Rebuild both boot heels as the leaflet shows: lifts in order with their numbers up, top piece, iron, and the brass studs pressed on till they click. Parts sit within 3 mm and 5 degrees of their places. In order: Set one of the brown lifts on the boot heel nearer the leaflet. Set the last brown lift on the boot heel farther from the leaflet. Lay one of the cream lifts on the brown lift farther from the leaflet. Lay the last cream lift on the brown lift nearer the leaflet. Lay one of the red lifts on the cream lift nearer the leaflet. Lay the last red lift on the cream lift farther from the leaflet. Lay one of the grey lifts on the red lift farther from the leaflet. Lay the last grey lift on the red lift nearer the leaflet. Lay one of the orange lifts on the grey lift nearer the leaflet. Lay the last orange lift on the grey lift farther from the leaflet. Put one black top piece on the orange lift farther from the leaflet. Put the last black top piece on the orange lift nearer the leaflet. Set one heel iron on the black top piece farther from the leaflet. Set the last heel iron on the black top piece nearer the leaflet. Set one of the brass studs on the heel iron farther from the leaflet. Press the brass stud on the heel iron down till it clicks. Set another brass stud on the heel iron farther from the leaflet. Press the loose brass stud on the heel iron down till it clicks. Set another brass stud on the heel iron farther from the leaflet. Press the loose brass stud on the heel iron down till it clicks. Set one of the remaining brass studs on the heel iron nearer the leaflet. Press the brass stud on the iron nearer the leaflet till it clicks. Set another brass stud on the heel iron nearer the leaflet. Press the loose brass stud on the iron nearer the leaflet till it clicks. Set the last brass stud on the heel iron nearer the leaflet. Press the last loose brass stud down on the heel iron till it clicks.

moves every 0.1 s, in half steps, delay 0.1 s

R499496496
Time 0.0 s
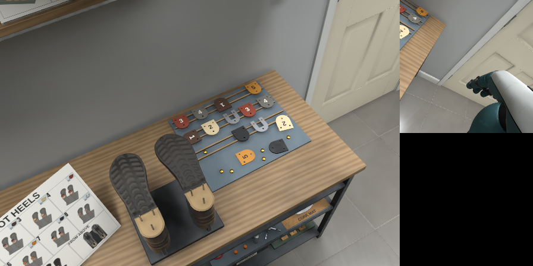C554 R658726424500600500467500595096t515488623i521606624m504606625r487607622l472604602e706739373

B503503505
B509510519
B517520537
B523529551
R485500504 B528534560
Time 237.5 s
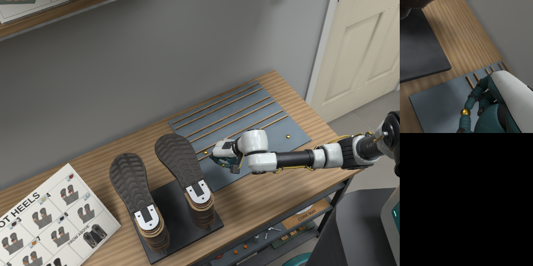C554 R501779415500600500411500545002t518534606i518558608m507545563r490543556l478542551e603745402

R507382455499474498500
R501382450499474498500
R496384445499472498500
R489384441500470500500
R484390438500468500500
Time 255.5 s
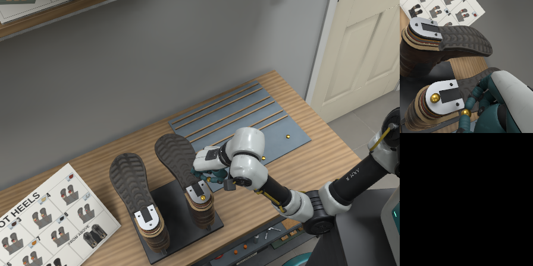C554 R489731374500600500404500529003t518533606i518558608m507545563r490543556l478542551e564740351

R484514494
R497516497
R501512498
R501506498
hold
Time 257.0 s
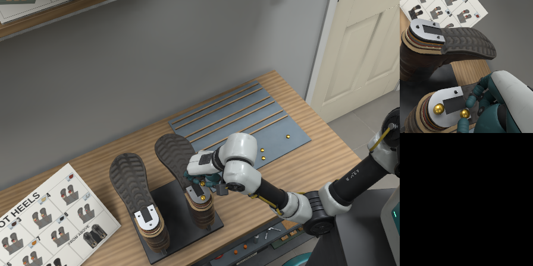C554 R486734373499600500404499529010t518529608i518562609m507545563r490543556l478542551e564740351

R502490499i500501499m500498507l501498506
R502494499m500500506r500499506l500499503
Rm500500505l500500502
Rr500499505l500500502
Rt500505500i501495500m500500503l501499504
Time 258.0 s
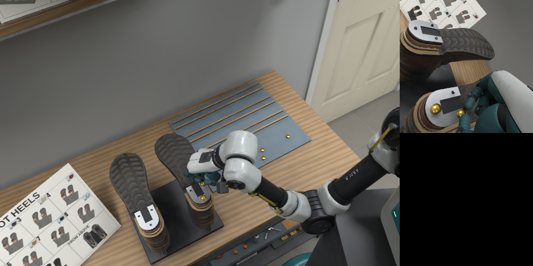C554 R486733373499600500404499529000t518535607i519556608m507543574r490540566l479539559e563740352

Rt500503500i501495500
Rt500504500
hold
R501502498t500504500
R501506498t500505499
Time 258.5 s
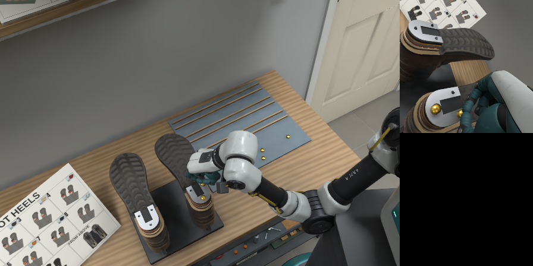C554 R486733373499600500404499529000t517539607i520551608m507543574r490540566l479539559e563740352

R501514498t501506496i501494496m500500499r500500499l500500499
R503520497t503515489i503485489m500500497r500500497l500500498
R503526497501500498500t505523482i505478482l500500497
R503532497t505524482i505477482m500500497r500500497
R501536498m500500497r500500497l501501498
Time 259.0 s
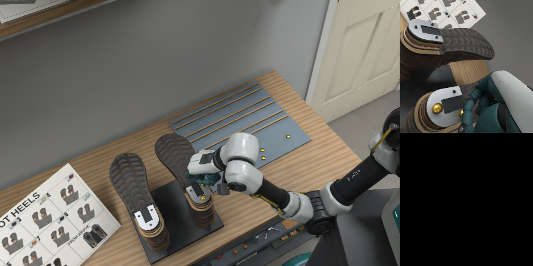C554 R486734373498600501405498530000t517541605i520551606m507543572r490540563l479539557e564741352

R501540498m500500497l501501498
Rm500500497r500500497l501501498
Rm500500497l500500498
Ri505477483m500500497r500500497l500500498
Rm500500497l500500498
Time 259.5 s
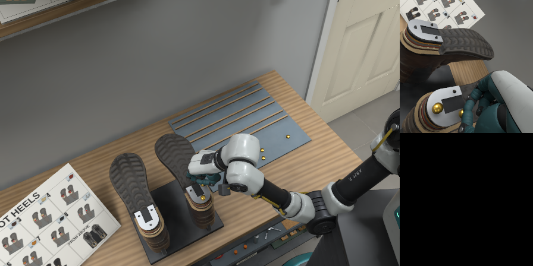C554 R486734373496600500405496530000t517541604i520551605m507543567r491540559l479540554e565741352

Rm500500497r499501498l500501498
R501530498m500501498
R501510498
R501492498m500501499r500502499l500501499
R501478498
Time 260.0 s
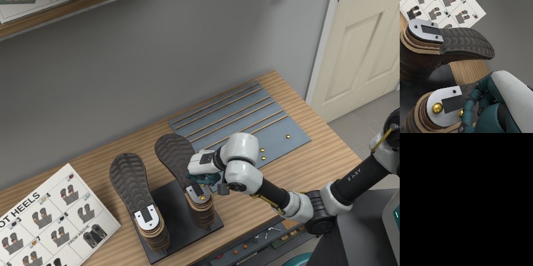C554 R486734373499600500405499530000t517541605i520550607m507544563r490541557l478541551e564741352

R503468497t505525480i505478480
R503470497t504519487i504484487l500500501
R505480497m500500501r500500501l500499501
Rm500500502
R501496498t504520486i504483486r500500501l501499501
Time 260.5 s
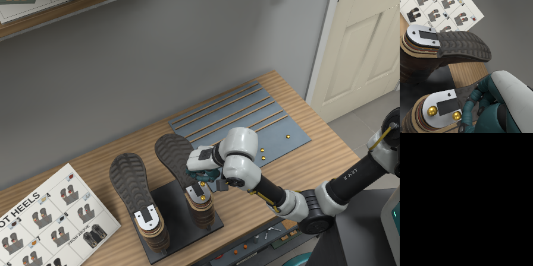C554 R486729373500600501404499530000t517541606i519550607m507545563r490543557l478541551e560738351

Rt504522485i504482485
Rt504519487i504484487m500501497r500501498l500501498
Rt503514490i503488490l500501498
Rt502510493i502492493l500501498
Rt502507494i502494495m500501497r499501498l500501498
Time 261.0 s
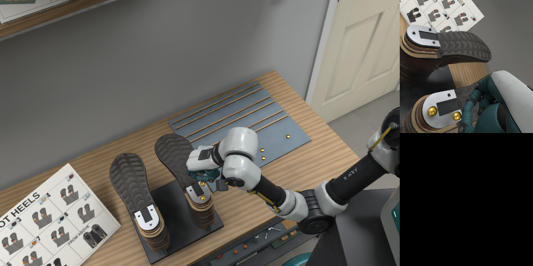C554 R486729373500600501404500530000t517541606i519550607m507546562r490543555l478542550e560738351

Rt501503497i501497498r499501498
R503492510500502500500t501501498i501500499m500500499r500500499
R501480535500506500500t500495500i500507500m500498505r500498504l500499501
R504474563500512500500t500488500i499515501m499498508r500497509l502496506
R514476592500516500500t500486501i498517502m499498512r500498507l501497510
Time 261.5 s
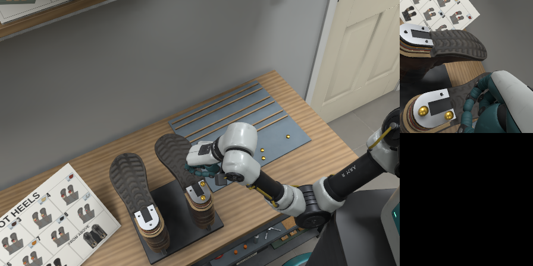C554 R486727378500600501405500532000t517537605i520555607m507545563r490542556l478542550e559738355

R527492604500520500500i498511501m500499509
R544514604500522500500t500496501i499504500m500500506r500500502l500500504
R559536592500522500500r500500502l500500502
R568552579501520502500t500501500i500499500r500500502
R573566566501518502500r500500502
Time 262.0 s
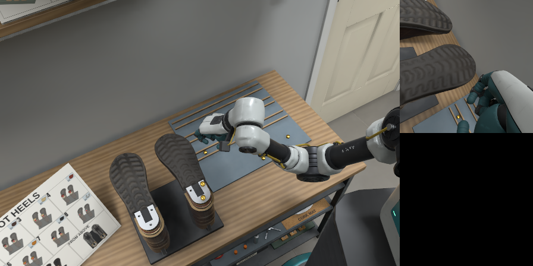C554 R496731404500600500413500549016t517526606i518568608m506544574r490541563l478539559e568740389

R574576555500518500500t500501500r500500502l501500500
R572580547500516500500i500499500
R570582539500514500500r500499501
R571584533500512500500t500501500
R570588531500512500500
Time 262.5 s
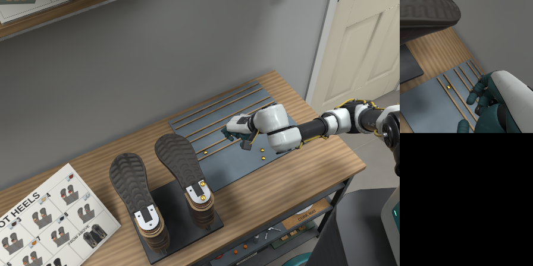C554 R515752418500600501421499561014t517527606i518567608m506544574r490540566l479539559e605729424

R570592529498512501500
R570596529498512501500
R565594528499512498500
R563592529499512498500
R555580527500508500500
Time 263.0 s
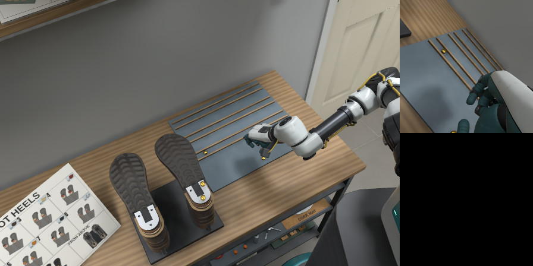C554 R533776427500600500427500569013t517527606i518567608m506544574r490540566l479539559e625710436

R542560524500506500500
R524538519
R511520510502502499500
R502508501
hold
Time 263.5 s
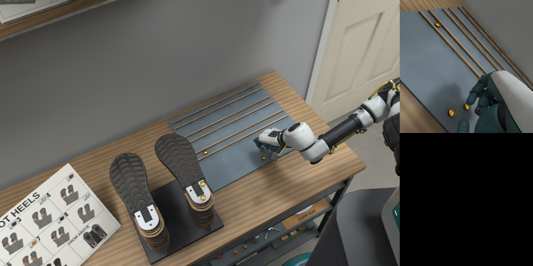C554 R541788432500600500430500572013t517527606i518567608m506544574r490540566l479539559e633714430

hold
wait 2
R496498499
R494498500
hold
hold
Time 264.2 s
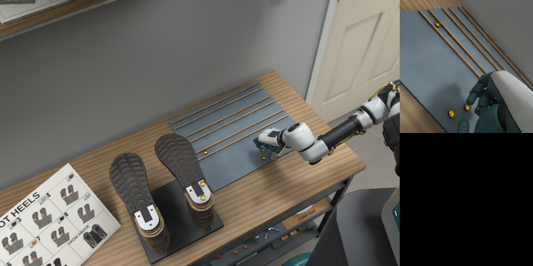C554 R540788432500600501430499572013t517527606i518567608m506544574r490540566l479539559e634715429

R499498496
hold
hold
R493510496
R488526493498500501500
R488532493
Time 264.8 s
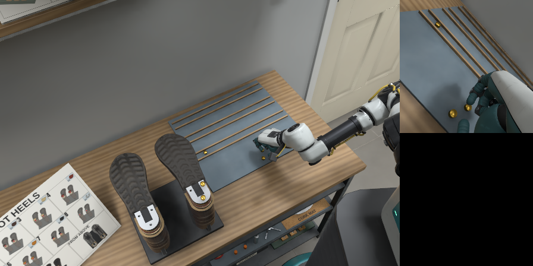C554 R540789432500600501430500572013t517527606i518567608m506544574r490540566l479539559e634718428

R493528496
R497522497
R499516498
R499508498
R498502499
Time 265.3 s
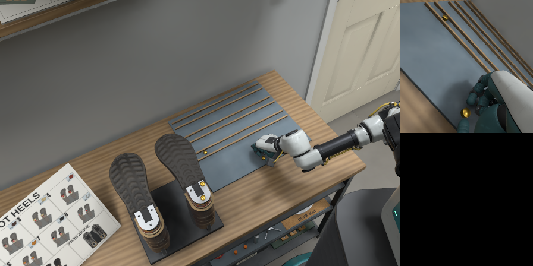C554 R539796431500600500430500572013t517527606i518567608m506544574r490540566l479539559e634727419

hold
hold
hold
Rt500504500i500495500
hold
Rt500504500i500495500
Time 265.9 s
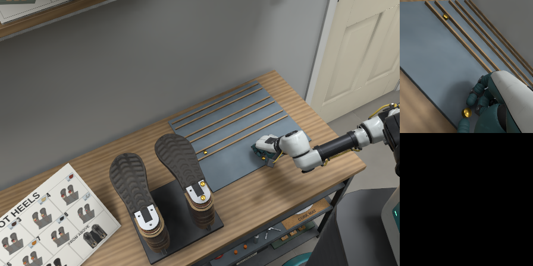C554 R539797431499600500430500572010t517529606i518564608m506544574r490540566l479539559e634728418

Ri500495500
Rt500502500i500495500
Rt500502500i500495500
Rt500499500i500499500
Rt501501498i501498498r500500499
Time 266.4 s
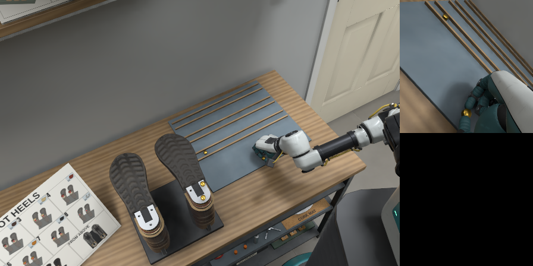C554 R539797431499600500430500572004t517532607i518558609m506544574r490540566l479539559e634728418

Rt501504497i501496497m500500497r500500497l500500498
Rt501506497i501495497
Rt500504499m500500497r500500497l501500497
R498494499t500505498i501493497m500500497r500500497
R498488499t500505498m500500497r500500497l501501498
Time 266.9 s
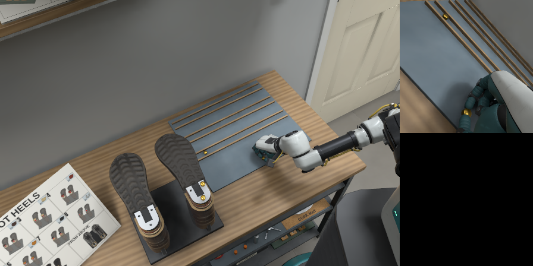C554 R539797431499600500430500572003t518534606i519558608m506544570r490540562l479539557e634728418

R499482498m500500497r500500497l500500498
R499476498m500500497r500500497l500500498
R498472499
R498472499m500500497r500501498l500501498
R499478498
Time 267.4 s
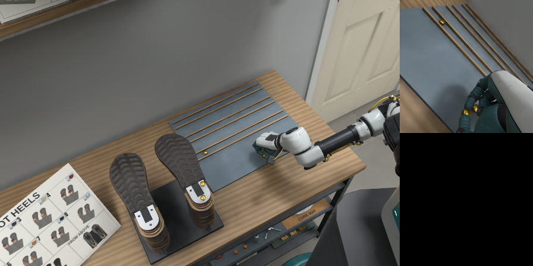C554 R539792431499600500430500572002t518534606i518558608m506544566r490540559l479539554e634723423

R499484496
Rm500501498r500501499l500501499
hold
R498498499
Rr499501499l500501499
R498496499
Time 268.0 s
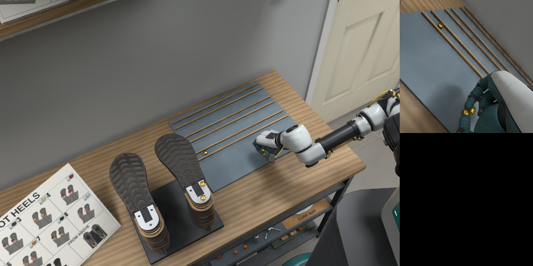C554 R539790431499600500430500572003t518534606i518558608m506545562r490541557l478541552e634720426

R485480490500496500500
R469458477500492500500
R450430466500486500500
R437410459501482498500
R431400456501480498500
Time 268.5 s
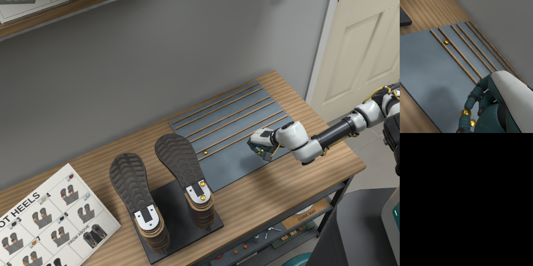C554 R531779426499600500425500566003t518534606i518558608m506545562r490542556l478542551e630719429

R431398456500480500500
R433396456500478500500
R433394456500476500500
R431394452500476500500
R431398450500474500500
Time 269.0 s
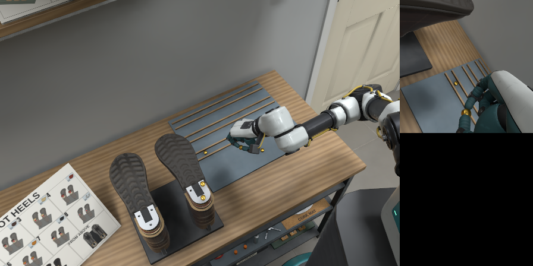C554 R514753416500600500414500550003t518534606i518558608m506545562r490542556l478542551e612721431

R431402442500472500500
R431406435500472500500
R432416423500468500500
R435432410500466500500
R444460399500466500500
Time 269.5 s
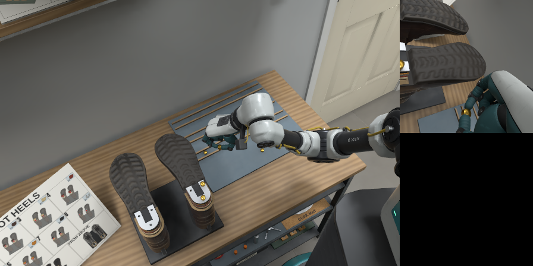C554 R497730399500600499404500526003t518534606i518558608m506545562r490542556l478542551e578739404

R457490391502468501500
R476512409502476501500
R489520435500484500500
R497516466500492500500
R500508484500496500500
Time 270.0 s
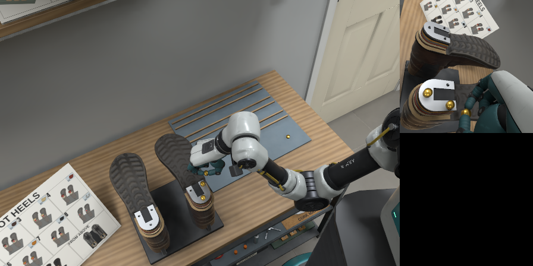C554 R488730377501600500400501505003t518534606i518558608m506545562r490542556l478542551e562741368

hold
R501498496
hold
hold
hold
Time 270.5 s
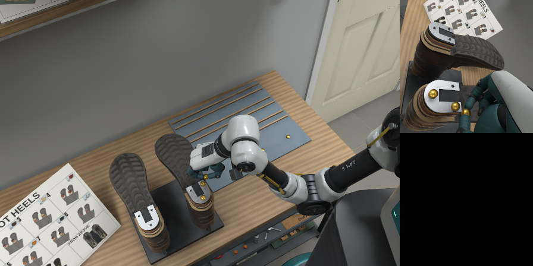C554 R488731376500600500400500504003t518534606i518558608m506545562r490542556l478542551e562741365

Rt499504498i502492495r500501500
hold
R506496498
hold
R506496498
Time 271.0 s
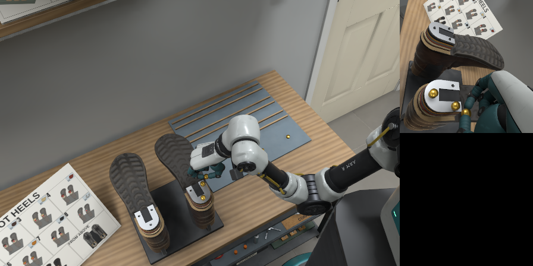C554 R489731376500600500400500504003t517534606i519558608m506545562r490543556l478542551e563741365

hold
hold
R484498488
R469498475
R459498469
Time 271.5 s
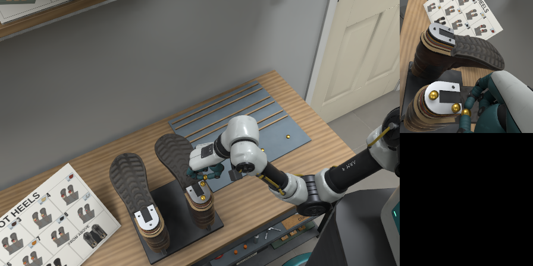C554 R487731375500600500400500504003t517534606i519558608m506545562r490543556l478542551e562741364

R461500469
R464502474501500502500
R474506478
R486510487
R496512493
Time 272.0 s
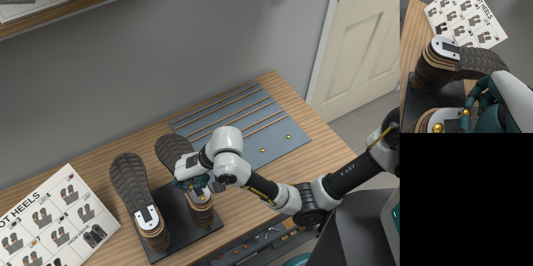C554 R477732369500600500400500504003t517534606i519558608m506545562r490543556l478542551e557737356

R501512498
R501510498
hold
hold
hold
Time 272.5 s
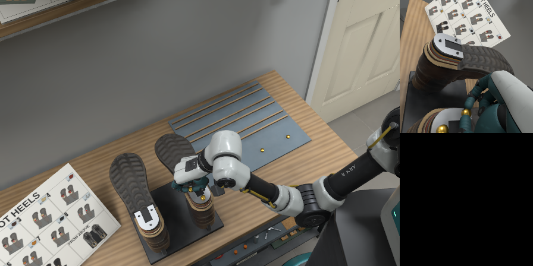C554 R477735368500600500400500504003t517534606i519558608m506545562r490543556l478542551e559738356

Rt500502499i500496498
R501494498t500500499i500499500
R501492498t500498500i500502500
R501488498t500495501i500504500
R502484499t500496501
R504484501t500499500i500504500m500499502r500499502l500499501
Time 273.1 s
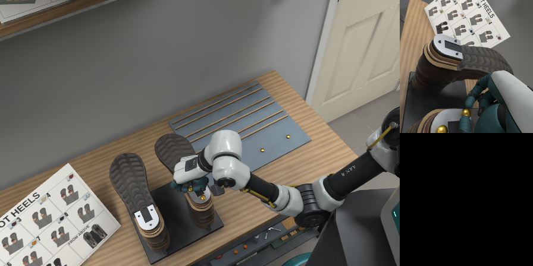C554 R477734368500600500400500504006t517531606i519560608m506545562r490543556l478542551e559738355

R504488501i499502500m500499506l501498503
Rr500498506l501498506
Rm500500506r500499504l500500504
Rm500500506l500500502
Rm500500505r500500502l500500502
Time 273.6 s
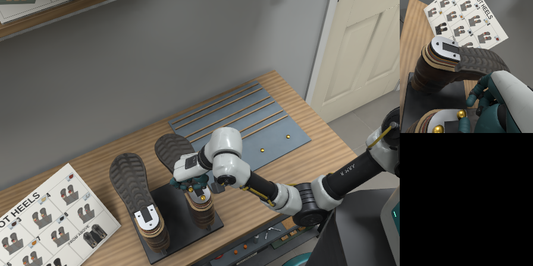C554 R477733369500600500400500504009t517530606i518563608m506544569r490541561l478540556e558737356

Rt500505500i500494500m500500503r500500504l501499504
Rl501499503
Ri501494499
Ri501494499
Ri501495500
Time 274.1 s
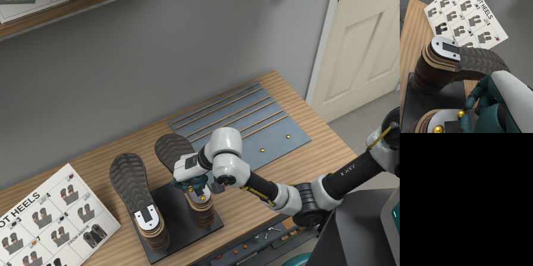C554 R477733369500600500400500504001t517535606i518558608m506543574r490541565l479539560e558737356

Rt500502500i500495500
Rt500503500i500497500
Rt500504500
R502498499t500504500
R502504499t500504500
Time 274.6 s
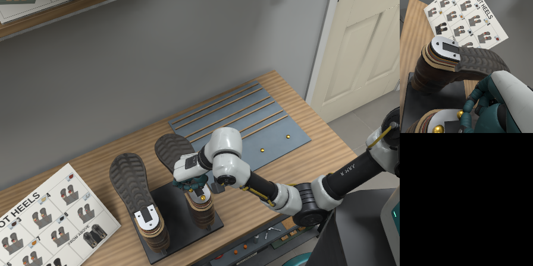C554 R477733369500600500400500504000t517538606i519552608m506543574r490541565l479539560e558737356

R502510499t500500499
R503516497t501502498i501496498m500500499r500500499l500500499
R503524497t502511493i502488493m500500497r500500498l500500498
R503528497t504521486i505481486r500500497l501500497
R503532497t505525482i505477482m500500497r500500497
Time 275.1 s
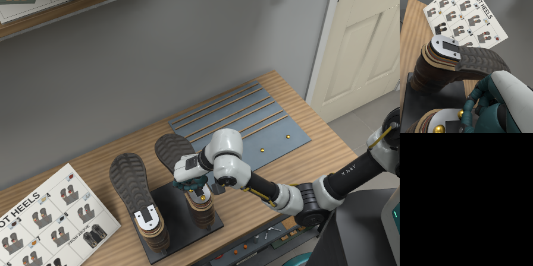C554 R477734369498600500400498504000t517540605i520551606m506543573r490541564l478539559e559738356

R503536497m500500497r500500497l501501497
R503538497m500500497r500500497
Rm500500497l500500498
Rm500500497r500501497l500500498
Rm500500497l500500498
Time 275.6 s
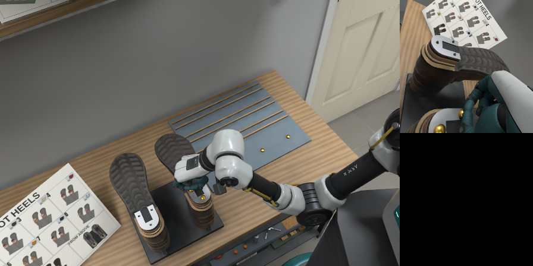C554 R477734369497600499400497504000t517541604i520551605m507543568r490540560l479540555e559739357

Rm500500497r500501497l500501498
R503536497
R503520497
R503500497m500501499r500501499l500501499
R503484497
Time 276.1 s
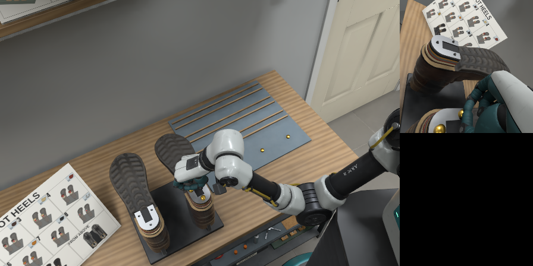C554 R477734369498600499400498504000t517541604i520551606m507544564r490542557l478541552e559738357

R503470497m500501499r499501499
R503466495t505523483i505480483
R505474495t504520486i504483486m500500501r500501500
R503486497r500500501l501500501
Rt504521485
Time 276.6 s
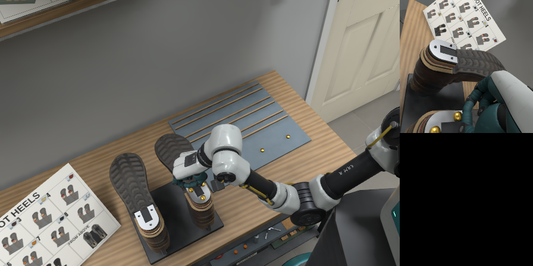C554 R477729369500600500400500504000t517541606i520550607m507545563r490543556l478542551e556736356

Rt504522484i504481484
Ri505481484
Rt504519486i504483486m500501499r500501499l500500499
Rt503515489i503487489m500501497r500501498l500500498
Rt503512491i503490492r500501498
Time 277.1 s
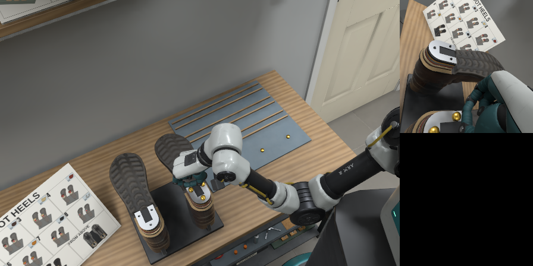C554 R477729369500600500400500504000t517541606i519550607m507545563r490543556l478542551e555736356

Rt502509493i502492494m500501497r500501498l500501498
R502496499t502507494i502494495
R507486517502504499500t501503496i501499497m500499501r500499500l500499500
R513474542502512499500t501494500i500509500m500499504r500496503l501499503
R523466571501520502500t500486501i499517502m500499509r500497511l501497507
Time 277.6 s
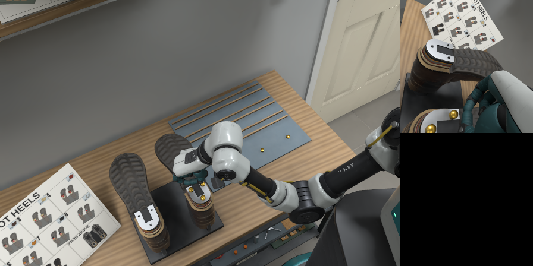C554 R478728371500600500400500506000t517540604i520551606m507545561r490543555l478542550e555735357

R535468592501526502500t500484503i498517503m500498511
R549484601500532500500t499490501i498510501
R561504600500534500500t500497500i499503500m499500505r500500502l500500502
R570530587500532500500i500499500r500500501l500500502
R576548575500530500500t500501500r500500501
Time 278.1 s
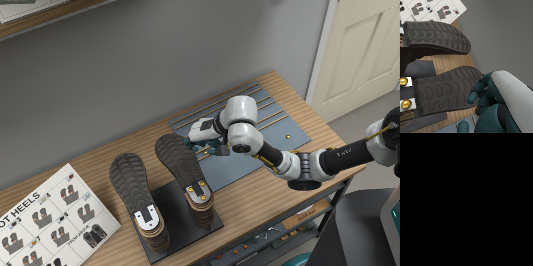C554 R489725396499600500405499531016t517525606i518569608m506544573r490540565l478539557e560738382

R575564563500528500500t500501500m500500501l500500502
R574574553500528500500
R572580547500526500500t500501500
R571586543500524500500i500499499
R568586540500524500500t500501500
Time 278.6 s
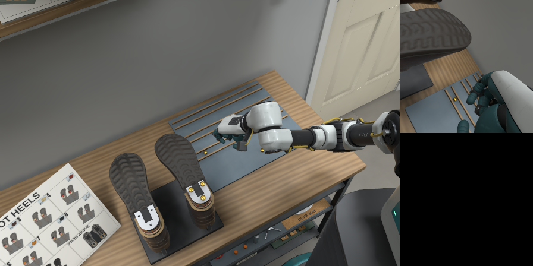C554 R508744412499600501416499554015t517526606i518568608m506544574r490540566l478539559e593738412

R568590538500524500500t500501500
R565590541500524500500
R563590543500526500500
R562588548500528500500
R561586552500528500500
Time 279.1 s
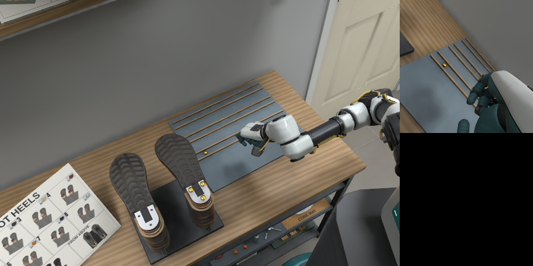C554 R526768423499600500430499571013t517527606i518567607m506544574r490540566l478539559e620723428

R556580558500528500500
R554572562499528498500
R541554555502524499500
R528534542502518499500l501500500
R514518523500512500500
